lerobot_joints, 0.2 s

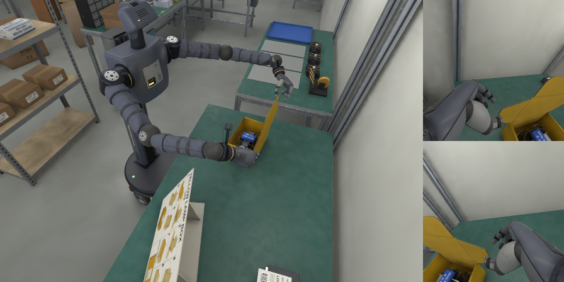R joints 69 19 -31 44 80 -62 16, 768 -136 1022, -5 79 -61, 100 6 0, 18, tips 15 24 125, 15 69 125, 6 43 74, -10 40 66, -21 39 60. L joints 76 44 -62 47 117 -54 8, 741 306 1024, 5 -79 -62, -100 -7 0, 18, tips 15 -24 124, 16 -70 125, 6 -43 74, -10 -40 66, -21 -39 60. Torso joints 660. Base. Camera 960 -815 1797, -35 60 -72, 85 52 2
{"right_j1.pos": 68.9, "right_j2.pos": 19.1, "right_j3.pos": -30.6, "right_j4.pos": 43.8, "right_j5.pos": 80.0, "right_j6.pos": -61.8, "right_j7.pos": 15.7, "right_grip.pos": 18, "right_thumb_x.pos": 15.1, "right_thumb_y.pos": 23.9, "right_thumb_z.pos": 124.6, "right_index_x.pos": 15.2, "right_index_y.pos": 69.5, "right_index_z.pos": 125.5, "right_middle_x.pos": 6.3, "right_middle_y.pos": 43.5, "right_middle_z.pos": 74.0, "right_ring_x.pos": -10.0, "right_ring_y.pos": 40.0, "right_ring_z.pos": 66.3, "right_little_x.pos": -21.4, "right_little_y.pos": 39.4, "right_little_z.pos": 59.7, "left_j1.pos": 75.9, "left_j2.pos": 43.5, "left_j3.pos": -61.9, "left_j4.pos": 46.5, "left_j5.pos": 116.9, "left_j6.pos": -54.2, "left_j7.pos": 8.3, "left_grip.pos": 19, "left_thumb_x.pos": 15.1, "left_thumb_y.pos": -23.6, "left_thumb_z.pos": 124.3, "left_index_x.pos": 15.6, "left_index_y.pos": -69.8, "left_index_z.pos": 125.2, "left_middle_x.pos": 6.2, "left_middle_y.pos": -43.4, "left_middle_z.pos": 74.2, "left_ring_x.pos": -10.0, "left_ring_y.pos": -40.0, "left_ring_z.pos": 66.4, "left_little_x.pos": -21.5, "left_little_y.pos": -39.3, "left_little_z.pos": 59.9, "t1.pos": 659.8, "forward.pos": 0.0, "left.pos": 0.0, "turn_left.pos": 0.0}

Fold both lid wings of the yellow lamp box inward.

{"right_j1.pos": 68.0, "right_j2.pos": 18.0, "right_j3.pos": -30.9, "right_j4.pos": 44.1, "right_j5.pos": 79.2, "right_j6.pos": -60.5, "right_j7.pos": 16.1, "right_grip.pos": 16, "right_thumb_x.pos": 15.1, "right_thumb_y.pos": 26.4, "right_thumb_z.pos": 124.6, "right_index_x.pos": 15.2, "right_index_y.pos": 67.0, "right_index_z.pos": 125.5, "right_middle_x.pos": 6.2, "right_middle_y.pos": 43.4, "right_middle_z.pos": 74.1, "right_ring_x.pos": -10.1, "right_ring_y.pos": 40.1, "right_ring_z.pos": 65.6, "right_little_x.pos": -21.4, "right_little_y.pos": 39.4, "right_little_z.pos": 59.3, "left_j1.pos": 74.6, "left_j2.pos": 43.2, "left_j3.pos": -62.0, "left_j4.pos": 48.3, "left_j5.pos": 116.3, "left_j6.pos": -52.3, "left_j7.pos": 9.3, "left_grip.pos": 14, "left_thumb_x.pos": 15.1, "left_thumb_y.pos": -29.6, "left_thumb_z.pos": 123.3, "left_index_x.pos": 15.6, "left_index_y.pos": -64.8, "left_index_z.pos": 124.3, "left_middle_x.pos": 6.2, "left_middle_y.pos": -43.4, "left_middle_z.pos": 73.2, "left_ring_x.pos": -10.0, "left_ring_y.pos": -40.0, "left_ring_z.pos": 65.4, "left_little_x.pos": -21.4, "left_little_y.pos": -39.3, "left_little_z.pos": 59.0, "t1.pos": 659.8, "forward.pos": 0.0, "left.pos": 0.0, "turn_left.pos": 0.0}
